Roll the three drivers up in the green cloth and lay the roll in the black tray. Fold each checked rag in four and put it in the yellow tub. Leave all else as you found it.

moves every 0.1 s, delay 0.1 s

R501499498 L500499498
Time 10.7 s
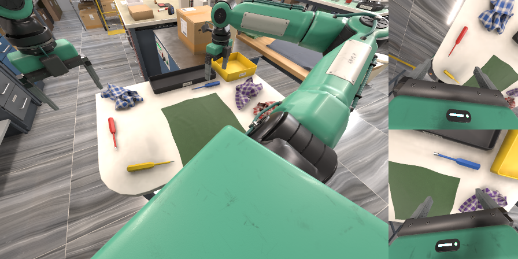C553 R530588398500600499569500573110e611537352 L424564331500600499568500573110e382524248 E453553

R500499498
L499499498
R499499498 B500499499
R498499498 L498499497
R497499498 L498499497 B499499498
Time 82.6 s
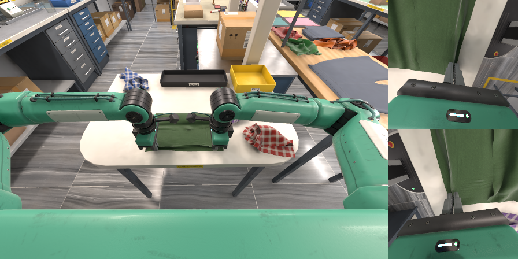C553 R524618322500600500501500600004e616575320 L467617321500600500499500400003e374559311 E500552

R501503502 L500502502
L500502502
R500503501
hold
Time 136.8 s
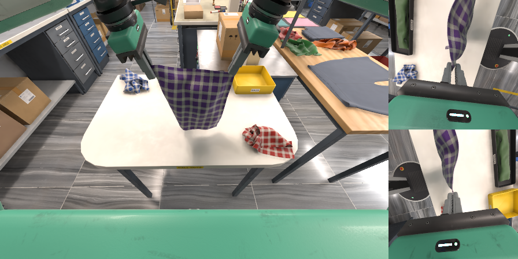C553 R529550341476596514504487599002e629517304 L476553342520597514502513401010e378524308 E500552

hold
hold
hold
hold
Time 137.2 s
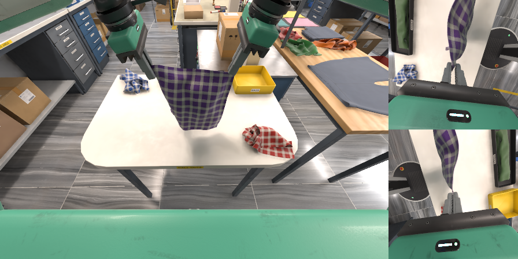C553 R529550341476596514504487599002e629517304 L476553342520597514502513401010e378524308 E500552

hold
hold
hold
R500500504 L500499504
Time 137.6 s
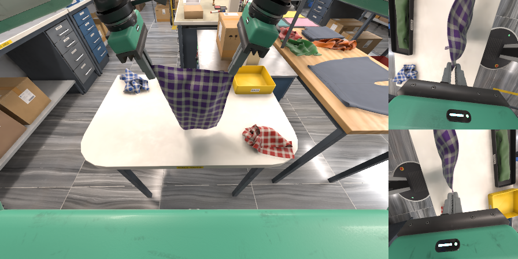C553 R529550341476596514504487599002e629517304 L476553342520597514502513401010e378524308 E500552

R500500510 L500499510500500501500
R501500520501500499500 L500500519501500503500e509498507
R501500528501500498500 L500500528501500504500e513496509
R501500535501500498500 L499500535501500505500e517496512
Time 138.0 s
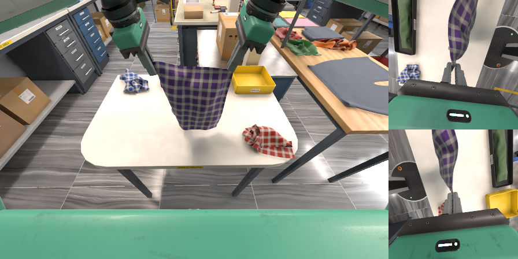C553 R530550349478596514504486599002e626518307 L476553350517598514502514401010e381523311 E500552

R500500540501500498500 L498501540501500506500
R500500544502501498500e481500514 L498501543501500506500
R500500545502501497500e479499514 L499501545502500507500
R500500544502500497500e478500515 L499501544502499507500
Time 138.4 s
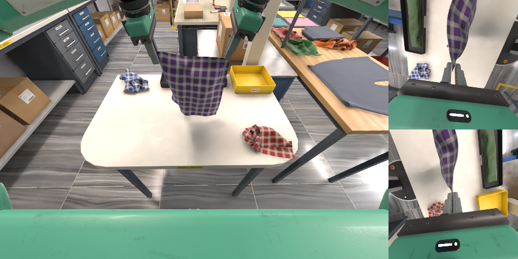C553 R530551368481597515504486599002e619518313 L475554368509599515500515401010e391522317 E500552

R501500542502500497500e477502515 L499501541502499507500
R501500538502501498500e479502513 L499501537502500506500
R500501532502501498500e480502512 L499501532502500505500
R500501522502500498500e484501509 L499501522502500504500
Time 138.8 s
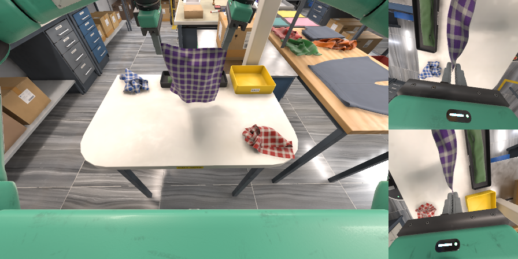C553 R530552384485597516504484599002e610518318 L475555385500599516499516401010e401521322 E500552

R500501513502500498500 L499502513501500504500
R500502504 L499503504501500502500
R500505497 L500505497502500500500
R500510492502500500500 L500510492
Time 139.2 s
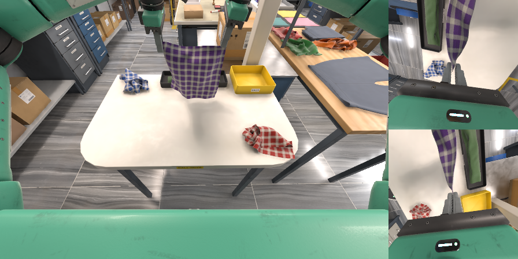C553 R530554387486597518503482598002e608519319 L475557388497598519499519402010e403521323 E500552

R500513489 L500513488501500500500
R500515486 L500515486501500500500
R500517484501501500500 L500516484
R500517483 L500517483e492505498
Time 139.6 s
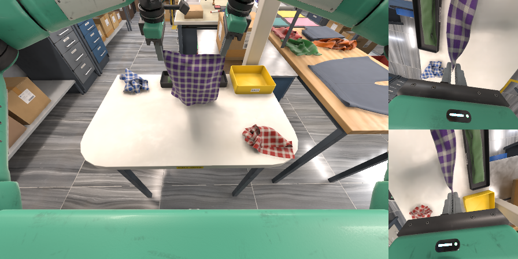C553 R530560382487597520504480598002e613522318 L475564383497598520499520402010e399524322 E500552

R500517482501500500500 L500517483501500500500
R500517481501500500500 L501516482502500500500
R500517480501500500500e509504496 L501516481502500499500
R500518479502500499500 L500517479
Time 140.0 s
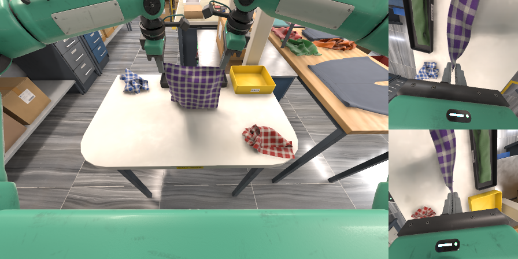C553 R530568375487597522504479598002e618524316 L475571376497597522499522402010e394526320 E500552

R500518477 L500518477501500499500
R500520474502500499500 L500519475502500499500
R500520473502501499500 L500519474502501499500
R500520471502501499500 L500519474502501499500
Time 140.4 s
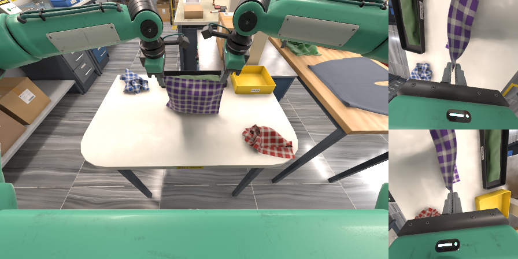C553 R530577365488596525504475597002e622526314 L475580366498597525499525403010e388530318 E500552

R500520472502500499500 L500519474502500499500e490506495
R500520472502500499500e508504496 L500518474502500499500
R500519473502500499500e506503497 L501517474502500499500
R500516474e505504498 L500516475
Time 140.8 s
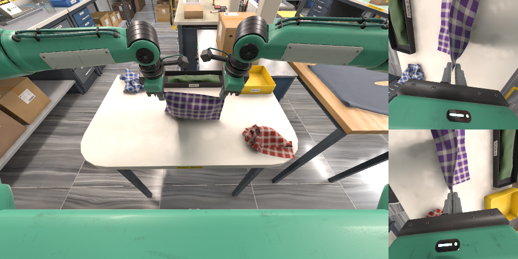C553 R530585353490595528504472596002e625528312 L475588355500596528499528404010e384532316 E500552

R500516475501500499500 L500515477501500499500
R500515477502501499500 L501514478502500499500
R500515477 L501514478
R500515476501500499500 L500514477501500500500
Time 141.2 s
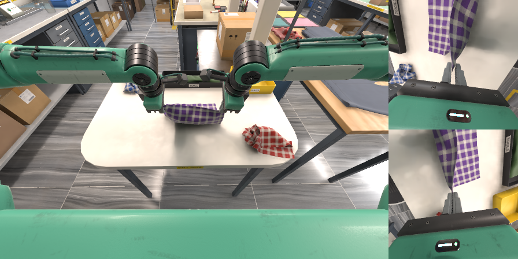C553 R530592343491595530504470595002e627530312 L475594346501595530499530405010e382535316 E500552

R501515476502500499500 L500514477501500500500
R500514476502500499500 L500514477
R500514476501500499500e497502503 L500514477501500501500
R500513477501500499500 L500513479502500501500
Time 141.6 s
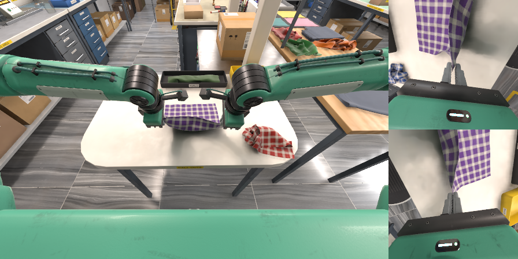C553 R530599333492594532504468595002e626532313 L475601336500595532499532405010e382538316 E500552

R500511480501500499500 L501511481
R500510482501500499500 L501510483
R500508485501500499500 L500508486501500500500
R500506489 L500505489e501501501
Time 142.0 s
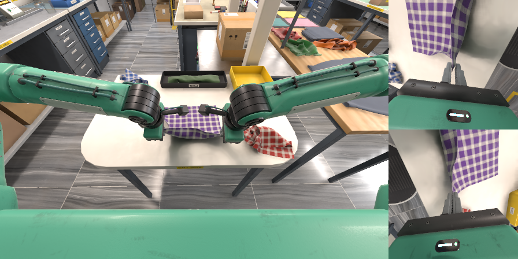C553 R530604326493594534503466594002e624534314 L475606330500594534499534406010e383541317 E500552

R500503493 L500503492e499498500
R500501496501500500500
hold
hold
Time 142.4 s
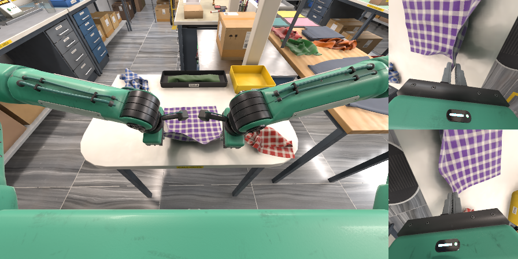C553 R530604324493594534503466594002e624534315 L475606328500594534499534406010e383540317 E500552

hold
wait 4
R500498500499500500500 L499498500499500499500
R501497502498500500500 L498496501498500500500
R501494505497500499500 L497494502497500500500
